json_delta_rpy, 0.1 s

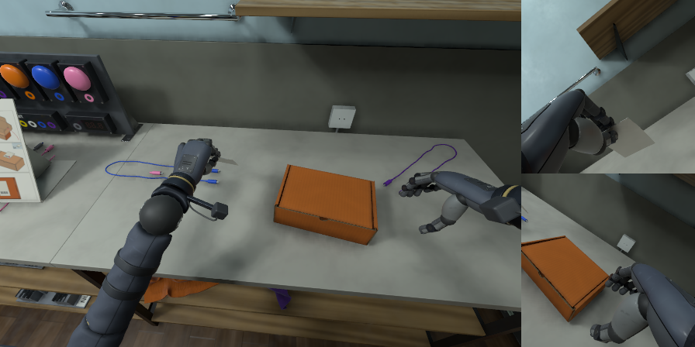R 462 -250 177, 11 25 -96, 95 25 18, 66, tips 15 6 125, 21 86 125, 4 87 126, -12 88 122, -28 90 109. L 553 210 173, 79 -3 -62, -62 3 -79, 0, tips 15 -38 124, 21 -50 125, 4 -51 126, -12 -48 121, -27 -49 109. Base. Head 10 45. Camera 131 14 563, 69 12 -71, 18 -98 0

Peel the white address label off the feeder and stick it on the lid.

{"left": {"position": {"x": -0.5, "y": 0.0, "z": 0.8}}, "base": {"forward": 4.0, "left": 0.0, "turn_left": -1.5}}
